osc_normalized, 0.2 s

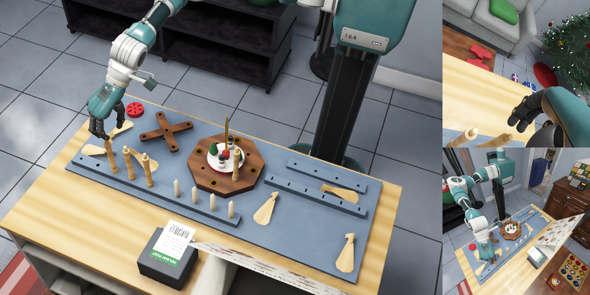R 645 -522 1015, -1 -1 -100, 93 -36 0, 32, tips 15 23 124, 24 70 125, 6 71 126, -10 40 66, -21 39 59. Base. Camera 1282 65 1948, -58 -25 -78, -40 92 1

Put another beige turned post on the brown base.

[0.044, -0.132, -0.063, 0.004, 0.000, 0.007, 0.33, 0.000, 0.000, 0.000, 0.000, 0.000, 0.000, 0.000, 0.000, 0.000, 0.000, 0.000, 0.000, 0.000, 0.000, 0.000, 0.000, 0.000, 0.000]
